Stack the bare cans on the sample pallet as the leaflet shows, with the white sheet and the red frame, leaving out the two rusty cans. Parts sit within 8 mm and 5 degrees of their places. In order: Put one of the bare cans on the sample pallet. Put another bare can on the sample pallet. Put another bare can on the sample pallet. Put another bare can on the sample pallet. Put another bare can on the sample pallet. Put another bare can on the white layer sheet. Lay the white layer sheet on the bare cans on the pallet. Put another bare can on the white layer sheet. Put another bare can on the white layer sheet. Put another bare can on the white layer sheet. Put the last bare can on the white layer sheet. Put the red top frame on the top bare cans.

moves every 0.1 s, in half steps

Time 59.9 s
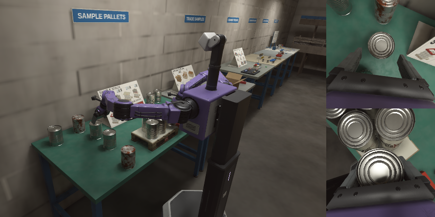C525 R522673591457589483463500593090e606605655 L399676568459589521547500588094e457612481

R480520494500500498500 L483538511
R475530492 L470564517
R475526492 L464578519
R482518494 L466578519
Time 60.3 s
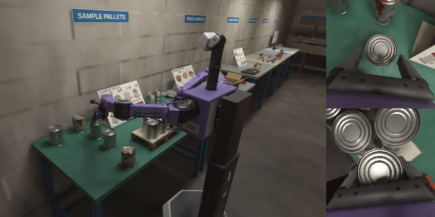C525 R518677590458589483463500593090e600606655 L395685570460589521547500588094e456615487

R490510495 L471566515502500500500e498534542
R496506498 L479548512e499532532
R500502498 L485534509
R500500500 L492518505
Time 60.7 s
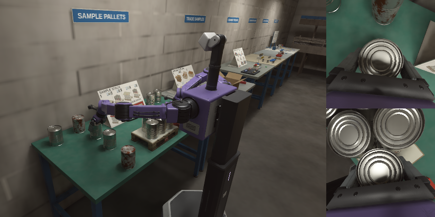C525 R516680589458589483463500593090e598607654 L391695573460589521547500588094e456620494

L496508502
hold
hold
hold
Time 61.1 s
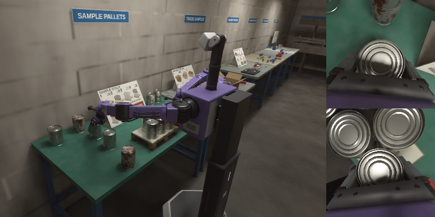C525 R516680589458589483463500593090e598607654 L390697573460589522547500588094e456621495

R500500498500500500510 L500500498500500500460
L500498500500500500460
L500498500500500500490
L500498500500500500490
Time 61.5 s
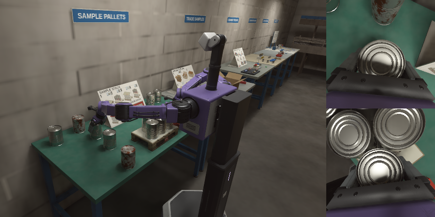C525 R516680589458589483463500593094e597607654 L390697573460589522547500588089e456621495

L500498500500500500490
hold
R506490503 L500490500
R514474505e520492502 L500476500
R523452510e536482501 L506458503
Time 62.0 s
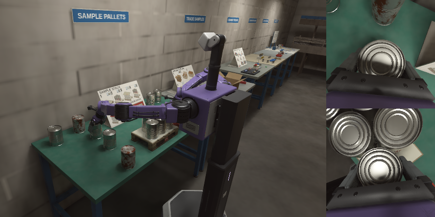C525 R517678590458589483463500593094e599607655 L390696573460589522547500588089e456620494

R533434511e552474503 L516440505
R537430513e556472501 L531418509500504502500
R531436511 L543400512500506502500
R513446513500502500500 L549384516500510500500
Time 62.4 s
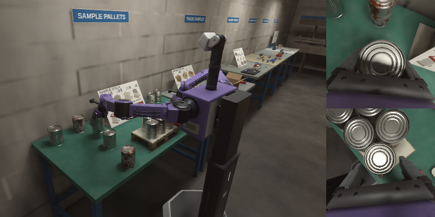C525 R523666592457589483463500593094e608602655 L395682575460589522549500587089e456615491

R492450517 L553378519500510500500
R469450527500506500500 L549382516500510500500e504462482
R452448540500508498500 L547394516500508500500
R441454549500510500500 L537412511
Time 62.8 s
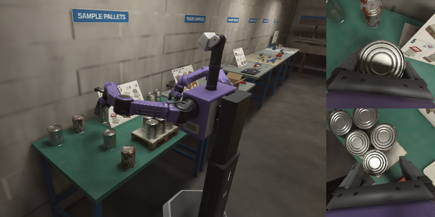C525 R517657597457589484467500594094e609598654 L403663577461589524554500584089e456608487

R439470555500508500500 L527432510
R445484551500508500500e476502498 L520454506500502500500
R456492542e480508500 L512474505
R471496528
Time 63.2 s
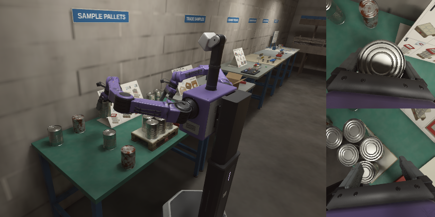C525 R508654606457589486471501596094e605597654 L406656579462589525554500584089e457605486

R487498513
hold
hold
hold
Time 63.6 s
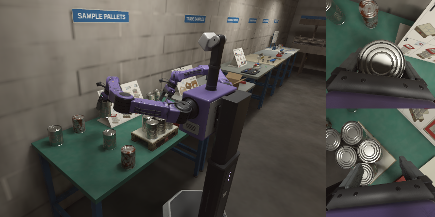C525 R506654607457589486471501596094e604598654 L406656579462589525555500584089e457605486

hold
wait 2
R504498500
hold
hold
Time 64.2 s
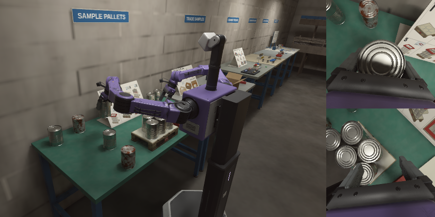C525 R507654607457589486471500596094e605598654 L406656579462589525555500584089e457605486

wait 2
B500500502
B500500507
B500500515
B500500523
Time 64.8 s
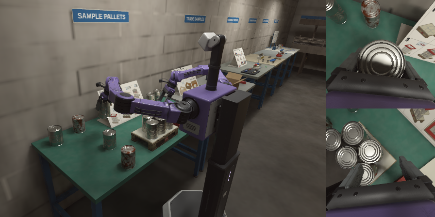C525 R505654606457589485469501595094e602598654 L405656576461589524553500585089e458605484

R500500496 L501496494502500500500 B500500532
B500500540
B500500547
R500498498 B500500554
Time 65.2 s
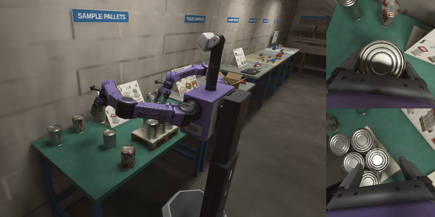C525 R498654597459589481459501591094e589598655 L401656557459589521544500590089e463605471

L502494498 B500500560
B500500567
B500500572
B500500577
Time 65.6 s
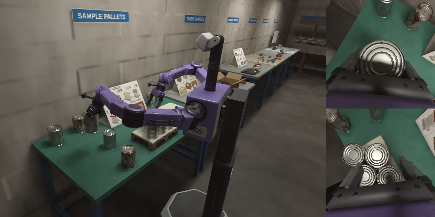C525 R486654580463589474444501583094e566598654 L398656523456589513527500596089e475605450

B500500581
R502500498 L504494498 B500500584
B500500587
B500500589
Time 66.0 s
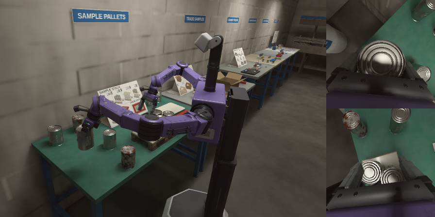C525 R477654557470589466426501568094e537598647 L404656481454589502505500600089e495605427

B500500591
B500500592
B500500592
B500500590
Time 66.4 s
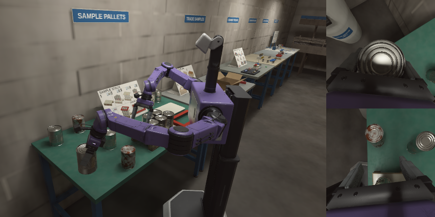C525 R472654529479589460412501547094e508598631 L422656437455589491479500598089e523605408

B500500588
B500500586
B500500583
B500500579
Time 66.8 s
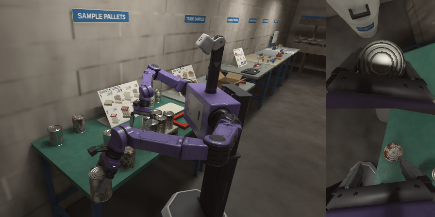C525 R475654502489589456403501524094e486598610 L448656401458589480457500590089e553605398

R502498502 B500500574
B500500569
B500500563
B500500556
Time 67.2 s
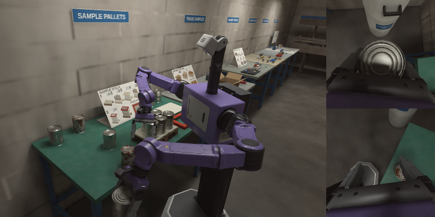C525 R482654482498589455400500505094e471598590 L475656377463589473440499580089e579605394

L500494504 B500500549
B500500542
R500498504 B500500535
L500496504 B500500527
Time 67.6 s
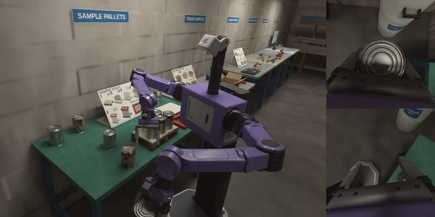C525 R489654470504589455400500493094e464598576 L494656365467589468430500572089e595605395

B500500518
R500500504 L498496504 B500500510
B498500501
L498494504 B492500493
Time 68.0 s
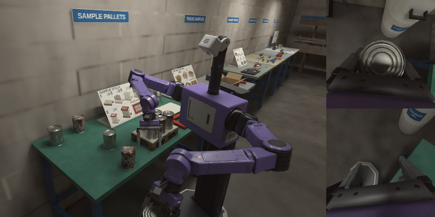C525 R491654467505589455401500489094e463598572 L499656362468589467428500569089e600605395

B483500483
B473501473
R505494508 L505488508 B464501463
L503490508 B456502456
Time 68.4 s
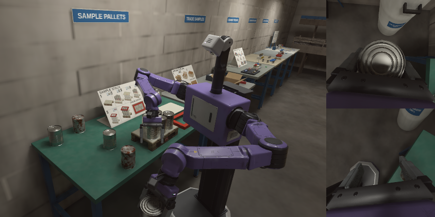C525 R494654478502589455400501496094e474598585 L496656374466589470433499574089e599605400

L501492506 B448502450
L502494504 B441503443
R504498502 B436504437
L504492504 B431504432
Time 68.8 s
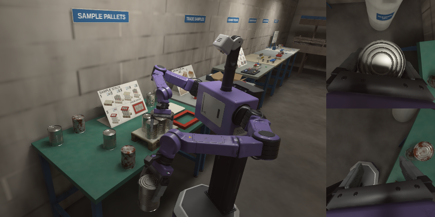C525 R507654505496589455401501511094e503598613 L492656401462589475445500583089e598605411

R504498504 B427505430
B424505428
B424506425
L504494500 B424505427
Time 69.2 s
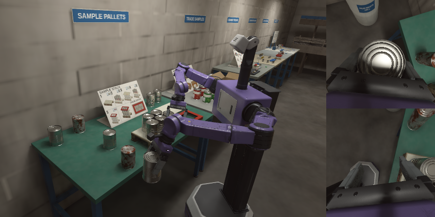C525 R530654536486589457405501531094e548598643 L494656438457589483463500593089e599605426

B425505428
B427505431
B431505433
B436504439
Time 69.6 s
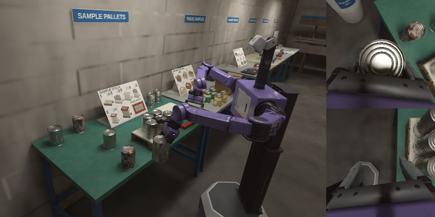C525 R558654561478589460413500549094e597598662 L504656472455589492482500598089e604605440

B442503445
B449503451
L500498496 B457502458
B465502467
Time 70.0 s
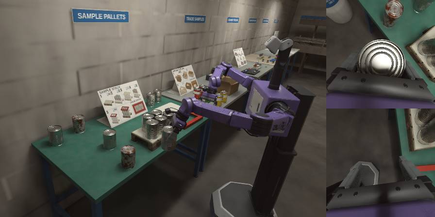C525 R582654576472589464421500561094e634598670 L515656495454589499496500600089e609605449

B474501476
R498502498 L498498498 B483501484
R496502498 L498498496
R496502498 L498498496
